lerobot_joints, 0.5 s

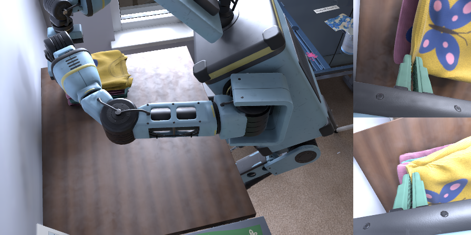R joints 132 18 -95 60 -81 91 120, 652 -141 104, -1 1 -100, -98 -21 0, 4. L joints 121 10 -76 67 88 -87 -22, 621 -5 104, 6 -25 -97, -98 -21 -1, 6. Torso joints 300. Base. Camera 270 896 985, 0 -65 -76, -100 -1 0
{"right_j1.pos": 132.3, "right_j2.pos": 17.9, "right_j3.pos": -95.5, "right_j4.pos": 59.9, "right_j5.pos": -80.9, "right_j6.pos": 91.3, "right_j7.pos": 119.8, "right_grip.pos": 3, "left_j1.pos": 121.5, "left_j2.pos": 10.0, "left_j3.pos": -76.1, "left_j4.pos": 66.9, "left_j5.pos": 87.7, "left_j6.pos": -87.4, "left_j7.pos": -21.7, "left_grip.pos": 5, "t1.pos": 300.4, "forward.pos": 0.0, "left.pos": 0.0, "turn_left.pos": 0.0}

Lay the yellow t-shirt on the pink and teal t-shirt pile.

{"right_j1.pos": 130.3, "right_j2.pos": 14.3, "right_j3.pos": -96.0, "right_j4.pos": 52.5, "right_j5.pos": -81.8, "right_j6.pos": 90.0, "right_j7.pos": 116.0, "right_grip.pos": 1, "left_j1.pos": 120.9, "left_j2.pos": 8.7, "left_j3.pos": -77.9, "left_j4.pos": 61.6, "left_j5.pos": 87.9, "left_j6.pos": -85.2, "left_j7.pos": -25.7, "left_grip.pos": 7, "t1.pos": 300.9, "forward.pos": -0.2, "left.pos": 0.0, "turn_left.pos": 0.0}
